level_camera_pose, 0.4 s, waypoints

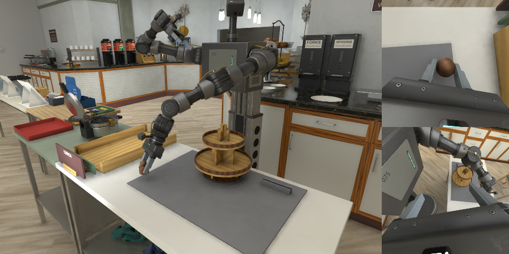R -31 8 1384, 58 62 -53, -46 -29 -84, 110. L -210 505 913, -43 86 -26, -52 0 85, 41. Base. Camera 561, -1 33 94, 100 2 0
R492502596558562447454471416110 L447626478457586474448500585041 B500500500

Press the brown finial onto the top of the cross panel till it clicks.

L475605481457586474448500585031
